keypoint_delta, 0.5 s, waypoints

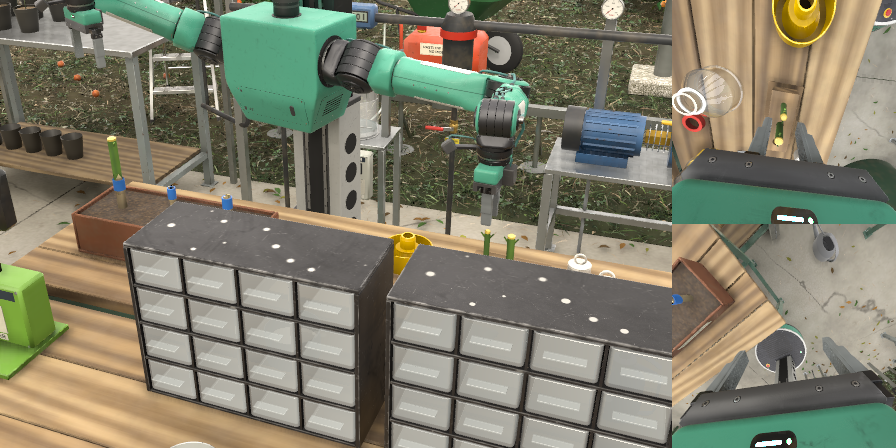R -623 551 1926, 0 100 1, -66 -1 75, 110. L 299 749 1426, 0 100 0, 44 0 90, 36. Base. Camera 909, -1 47 88, 100 2 0

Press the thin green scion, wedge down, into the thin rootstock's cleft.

R500500500500500500500500500 L500566500495501493502501507 B500500500
